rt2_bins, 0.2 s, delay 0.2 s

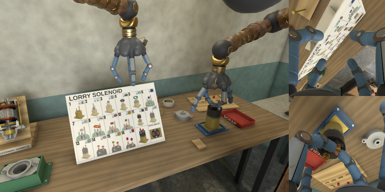R 406 -8 150, 0 0 -100, 100 0 0, 10, tips 0 -14 163, 117 0 177, 0 15 163, -117 0 176. L 505 384 319, 0 0 -100, -17 -99 0, 83, tips 0 51 179, 52 0 179, 0 -51 178, -52 0 179. Base. Camera -191 553 569, 86 -28 -43, -32 -95 -3

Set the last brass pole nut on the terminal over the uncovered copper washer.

0 128 128 128 128 127 52 255 128 128 128 128 128 128 128 128 128 128 128 128 128 128 128 128 128 128 146 128 128 128 128 128 128 128 128 128 128 128 128 128 128 128
